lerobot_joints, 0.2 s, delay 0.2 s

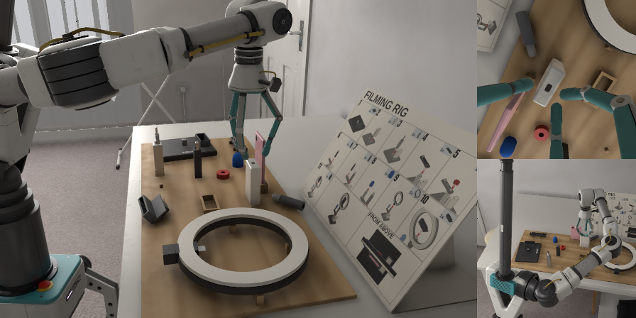R joints 122 33 -92 70 -81 100 26, 696 -144 131, 0 0 -100, -98 -21 0, 29, tips 0 -40 200, 10 6 200, -10 6 200. Torso joints 142. Base. Camera 707 -1001 476, -3 92 -39, 100 4 0
{"j1.pos": 121.8, "j2.pos": 33.0, "j3.pos": -91.9, "j4.pos": 70.5, "j5.pos": -80.6, "j6.pos": 99.7, "j7.pos": 25.7, "grip.pos": 17, "thumb_x.pos": 0.0, "thumb_y.pos": -40.3, "thumb_z.pos": 199.9, "index_x.pos": 10.2, "index_y.pos": 5.7, "index_z.pos": 200.0, "middle_x.pos": -9.8, "middle_y.pos": 5.6, "middle_z.pos": 199.7, "t1.pos": 141.8, "forward.pos": 0.0, "left.pos": 0.0, "turn_left.pos": 0.0}

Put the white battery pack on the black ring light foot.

{"j1.pos": 119.3, "j2.pos": 34.3, "j3.pos": -93.0, "j4.pos": 73.5, "j5.pos": -81.9, "j6.pos": 96.0, "j7.pos": 26.5, "grip.pos": 17, "thumb_x.pos": 0.0, "thumb_y.pos": -40.0, "thumb_z.pos": 199.8, "index_x.pos": 9.7, "index_y.pos": 5.5, "index_z.pos": 199.7, "middle_x.pos": -9.5, "middle_y.pos": 5.3, "middle_z.pos": 199.6, "t1.pos": 141.8, "forward.pos": -0.1, "left.pos": 0.0, "turn_left.pos": 0.0}
